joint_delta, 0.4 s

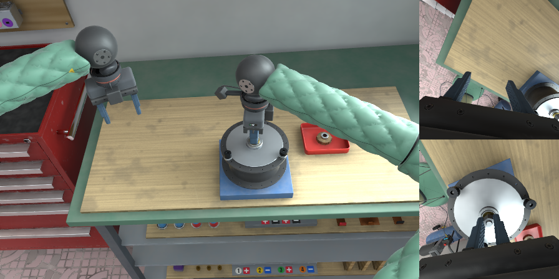R joints 121 61 -102 112 109 -98 -24, 675 -334 170, 0 0 -100, 97 -25 0, 18. L joints 120 26 -97 94 -63 95 -99, 740 -4 249, 0 0 -100, 23 -97 0, 70. Torso joints 467. Camera 57 -214 930, 64 0 -77, -10 -99 -8

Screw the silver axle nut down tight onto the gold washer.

R527498468502507514981482 L500500500501500500501500
